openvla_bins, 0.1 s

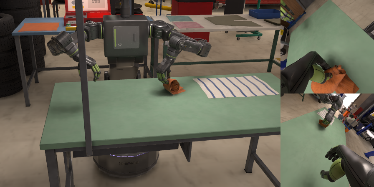R -253 -78 1493, -1 91 42, 100 -3 9, 44, tips 15 17 124, 21 76 125, 4 76 125, -13 77 122, -27 79 109. L 141 -72 1693, 25 83 49, 91 -37 17, 5, tips 14 -30 126, 20 -51 126, 5 -51 127, -13 -48 122, -27 -49 110. Base. Camera 1529, 1 -90 -43

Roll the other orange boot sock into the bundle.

128 128 128 128 128 128 118 128 128 128 128 128 128 128 128 128 128 128 128 128 128 128 137 124 130 120 116 141 0 128 128 128 128 128 128 128 128 128 128 128 128 128 128 128 128 128 128
